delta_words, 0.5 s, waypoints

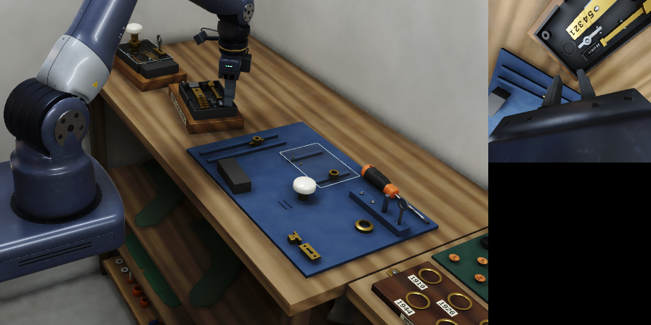R 10 670 1362, 0 100 0, 11 0 99, 30. Base. Camera 755, 4 53 85, 100 -7 0

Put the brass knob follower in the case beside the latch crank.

R right 66 down 28 near 84 cw 44 B500499499
